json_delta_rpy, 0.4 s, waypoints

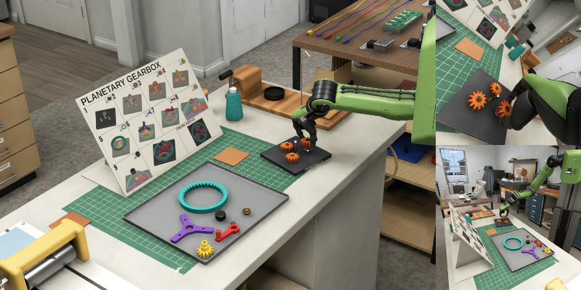R 434 -433 58, -13 -15 -98, 76 -65 0, 20, tips 14 22 124, 16 69 126, 7 45 63, -10 43 56. Base. Camera 96 1214 1060, 30 -80 -52, -95 -32 -6

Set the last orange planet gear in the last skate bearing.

{"arm": {"position": {"x": 0.2, "y": -0.7, "z": -17.0}, "rotation": {"roll": -0.8, "pitch": 0.7, "yaw": 5.1}, "grip": 0.05, "thumb": {"thumb_x": 1.3, "thumb_y": 8.5, "thumb_z": -1.4}, "index": {"index_x": 0.8, "index_y": -8.1, "index_z": -2.0}, "middle": {"middle_x": 0.0, "middle_y": 0.0, "middle_z": 0.1}, "ring": {"ring_x": 0.0, "ring_y": -0.6, "ring_z": 0.3}}}
